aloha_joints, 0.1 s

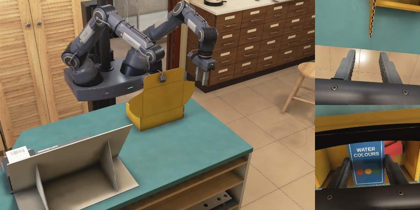R joints -45 54 -29 68 5 71 22, 524 31 995, 0 0 -100, 2 -100 0, 54. L joints 9 42 26 55 -33 90 -74, 589 245 1068, -1 -5 -100, -100 -6 1, 39. Torso joints 518. Base. Camera 1795 -643 1884, -74 40 -54, 47 88 2
[0.162, 0.733, 0.445, 0.965, -0.585, 1.567, -1.299, 0.36, -0.793, 0.940, -0.500, 1.193, 0.085, 1.234, 0.391, 0.49, 0.518, 0.000, 0.000, 0.000]

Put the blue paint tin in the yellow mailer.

[0.162, 0.733, 0.445, 0.965, -0.584, 1.568, -1.299, 0.36, -0.817, 1.031, -0.474, 1.066, 0.104, 1.281, 0.459, 0.42, 0.518, 0.000, 0.000, 0.000]
